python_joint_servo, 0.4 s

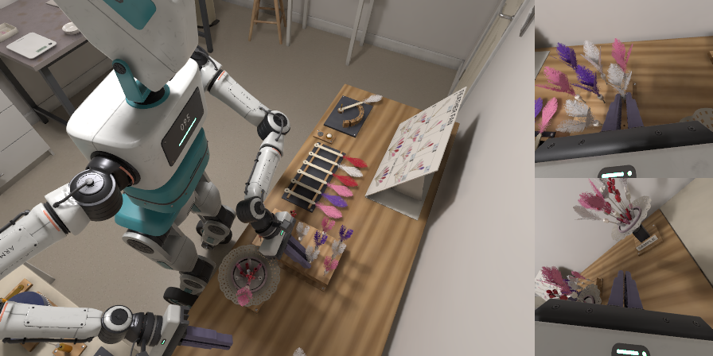R joints 79 118 -121 133 139 7 -12, 376 -398 136, 84 20 -50, -30 -59 -75, 4. L joints 61 -4 -88 85 19 -86 84, 518 -118 72, 67 -7 -74, -10 -100 0, 11. Torso joints 372. Base. Camera 516 -488 1006, -18 55 -82, 96 29 -1
right.servo_j([1.382, 2.063, -2.107, 2.326, 2.427, 0.129, -0.202])
right.gripper.move(0.004)
left.servo_j([1.067, -0.073, -1.543, 1.483, 0.333, -1.498, 1.469])
left.gripper.move(0.011)
torso.move(0.372)
base.move(0.000, 0.000, 0.000)

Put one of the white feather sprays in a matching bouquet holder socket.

right.servo_j([1.389, 2.061, -2.117, 2.324, 2.423, 0.131, -0.202])
right.gripper.move(0.007)
left.servo_j([1.130, -0.053, -1.487, 1.554, 0.414, -1.546, 1.418])
left.gripper.move(0.008)
torso.move(0.374)
